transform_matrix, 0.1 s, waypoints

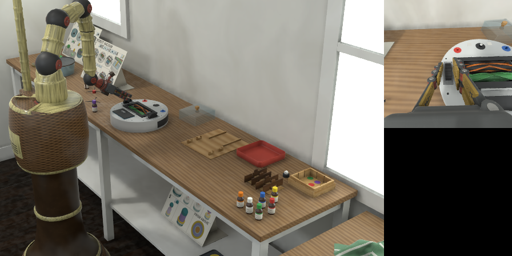R 573 236 113, 81 4 -58, 6 -100 1, 28. Base. Camera -889 -2663 1400, 50 75 -42, 83 -55 0
matrix: 0.578 0.059 0.814 0.573 0.041 -0.998 0.043 0.236 0.815 0.008 -0.580 0.113; gripper: 0.028
base: 0.000 0.000 0.000

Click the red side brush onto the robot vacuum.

matrix: 0.575 0.051 0.817 0.572 0.027 -0.999 0.044 0.244 0.818 -0.003 -0.575 0.134
